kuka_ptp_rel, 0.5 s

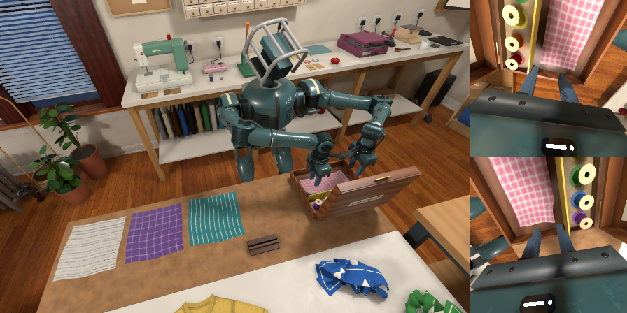R joints 107 2 -103 81 -73 80 -14, 450 63 108, 3 1 -100, 100 -1 3, 32. L joints 92 54 -82 105 93 -99 -40, 451 255 118, 0 1 -100, -100 0 0, 40. Torso joints 246. Base. Camera 979 -374 864, -71 13 -69, 24 97 -6

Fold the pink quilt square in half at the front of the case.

R: PTP_REL {A1 -1.94, A2 0.12, A3 -5.61, A4 5.73, A5 -10.22, A6 -7.82, A7 6.79}
R: GRIP(25.7)
